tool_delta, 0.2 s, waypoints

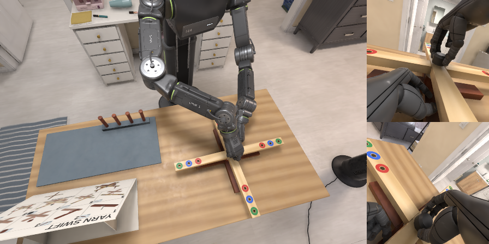R 208 672 232, -1 100 1, 51 2 -86, 23, tips 11 22 104, 21 58 105, 4 57 104, -8 33 51, -18 33 47. L 208 737 294, -73 57 -38, -46 0 89, 5, tips 13 -27 105, 13 -52 105, 5 -37 62, -8 -34 55, -18 -33 50. Base. Camera 767, 1 88 48, 100 -1 0

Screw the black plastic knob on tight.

R501502500498501564485t503513496i499492498m500494498r500500500l500500499 L497500503500500500502t494501500i500499500m500500500r500500501l500500500 B500500500
